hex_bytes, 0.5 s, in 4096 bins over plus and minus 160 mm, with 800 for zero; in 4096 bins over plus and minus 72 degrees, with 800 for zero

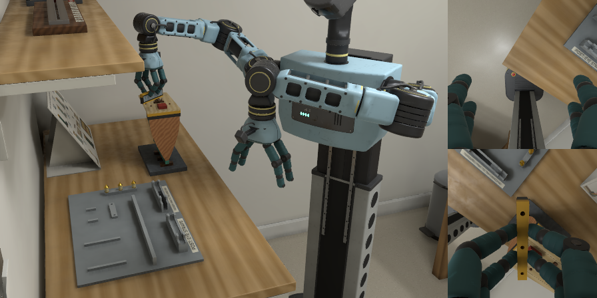R -246 498 1573, 0 100 -1, -86 1 51, 5, tips 19 -11 130, 19 11 131, -19 10 131, -19 -11 131. L 81 512 1007, 0 100 0, -79 0 61, 112, tips 19 66 131, 19 -66 131, -19 -66 131, -19 66 131. Base. Camera 822, 0 41 91, 100 1 0

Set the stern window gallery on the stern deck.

410C3E7BF806804A08FFF800800800800800800800800800800800800800800800800800800000800800800800800800800800800800800800800800800
